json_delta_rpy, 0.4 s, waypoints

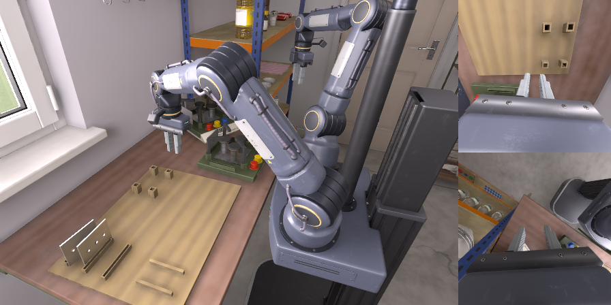R 191 -484 1113, 0 0 -100, -58 82 0, 40. L 515 43 1004, 0 0 -100, 99 -12 0, 19. Base. Camera 112 713 1482, 26 -80 -54, -95 -31 2

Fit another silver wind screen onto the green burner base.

{"right": {"position": {"x": 0.1, "y": 0.6, "z": 0.3}}, "left": {"position": {"x": 41.2, "y": 160.9, "z": -4.8}, "rotation": {"roll": 0.0, "pitch": 0.2, "yaw": -0.7}}, "base": {"forward": 0.1, "left": 0.0, "turn_left": 0.0}}
